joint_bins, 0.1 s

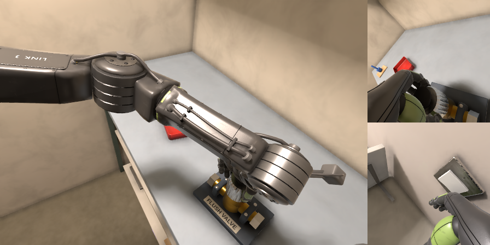R joints 29 7 -4 123 -14 -59 91, 590 -228 1211, 90 42 -7, 43 -87 24, 96, tips 15 -12 123, 21 106 124, 4 106 125, -13 107 122, -28 104 102. L joints 80 -9 -91 55 52 -107 125, 553 -23 926, 0 -1 -100, -46 -89 1, 52, tips 17 -14 124, 22 -81 125, 4 -80 125, -12 -73 122, -28 -75 109. Torso joints 447. Camera 290 -188 1359, 37 64 -67, 89 -46 6

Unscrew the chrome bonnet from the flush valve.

128 128 128 128 128 128 128 255 128 128 128 128 128 128 128 128 128 128 128 128 128 128 128 129 137 125 146 124 137 114 153 128 130 128 128 126 128 128 126 128 128 126 128 128 126 128 128
